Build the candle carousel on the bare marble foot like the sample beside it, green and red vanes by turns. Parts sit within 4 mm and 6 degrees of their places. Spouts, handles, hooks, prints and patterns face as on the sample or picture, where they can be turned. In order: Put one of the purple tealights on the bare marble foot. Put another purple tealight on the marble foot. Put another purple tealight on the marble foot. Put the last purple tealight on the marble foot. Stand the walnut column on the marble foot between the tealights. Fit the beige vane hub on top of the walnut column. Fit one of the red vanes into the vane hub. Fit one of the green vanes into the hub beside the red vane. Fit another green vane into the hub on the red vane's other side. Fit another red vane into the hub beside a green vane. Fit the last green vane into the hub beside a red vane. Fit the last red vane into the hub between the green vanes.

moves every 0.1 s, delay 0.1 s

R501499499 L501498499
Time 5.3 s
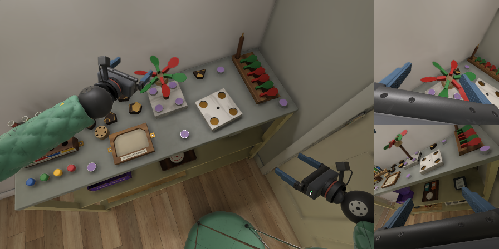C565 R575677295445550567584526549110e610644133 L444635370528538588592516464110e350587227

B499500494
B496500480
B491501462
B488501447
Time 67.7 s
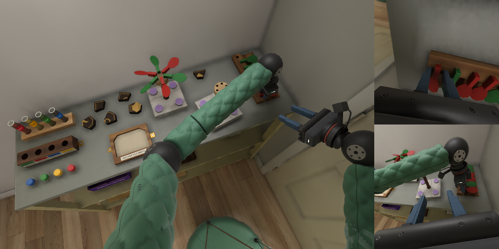C565 R569649330446547570579500561047e614682180 L572700379519598506467500594026e469651289

hold
L499499499500500500474
hold
hold
hold
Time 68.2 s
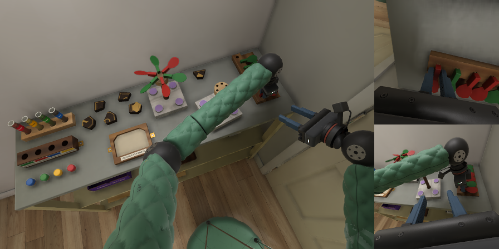C565 R569649330446547570579500561047e614682180 L572700379519598506467500594011e470651289

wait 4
L500490500
L500481500
L500477500
L498479499500498500500
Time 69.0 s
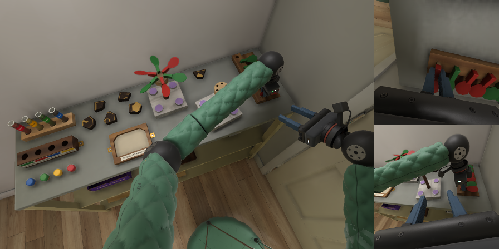C565 R569649330446547570579500561047e614682180 L573697379519598506467500594010e469650290

L493476498500494502500
L487471498499489503500
L480463497498483504500
L473456497498478504500
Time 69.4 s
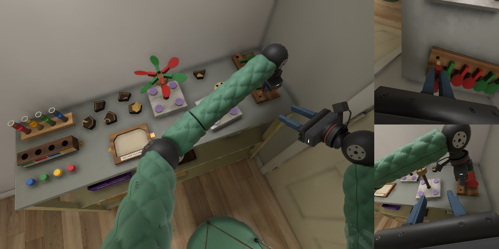C565 R569649330446547570579500561047e614682180 L570687379517598507460500591010e468649291

L465452496499473502500
L458451496500469500500
L452457496502467498500
L448461497504467497500
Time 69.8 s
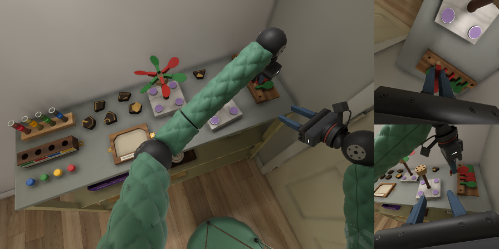C565 R569649330446547570579500561047e614682180 L557668378511599511429500570010e462649289

L444466496505466497500
L446473495506468498500
L451484493505472499500
L459493492503477500500
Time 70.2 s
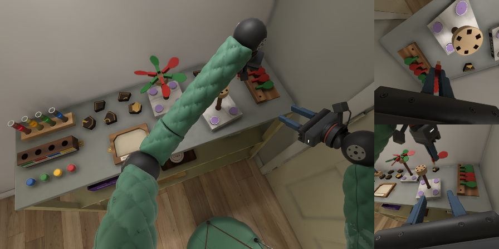C565 R569649330446547570579500561047e614682180 L535655376507597522405500530010e452654281

L470502492501484500500
L480505493500489500500
L489504495
L497500497
